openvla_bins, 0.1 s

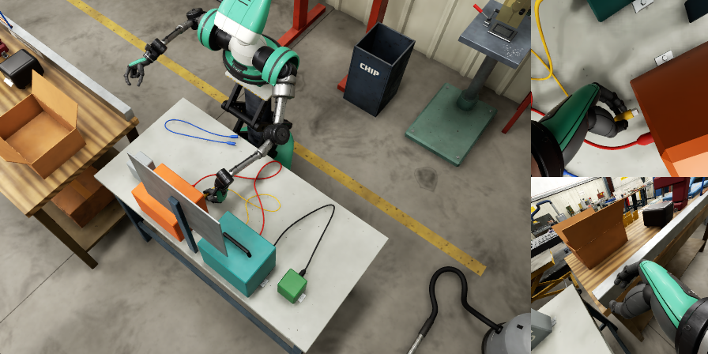R -657 -469 2266, -13 99 11, -99 -14 9, 32, tips 15 23 125, 24 70 125, 6 71 125, -10 40 66, -21 39 60. L -270 83 2107, -73 -1 69, -49 -69 -53, 13, tips 14 -31 125, 24 -59 126, 6 -60 126, -10 -42 57, -22 -41 52. Base. Camera 1936, -1 -49 -87

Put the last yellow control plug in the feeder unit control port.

128 128 128 128 128 128 85 128 128 128 128 128 128 128 128 128 128 128 128 128 128 128 128 129 127 130 123 126 0 128 129 128 128 128 128 128 127 129 128 128 128 128 128 128 128 128 128
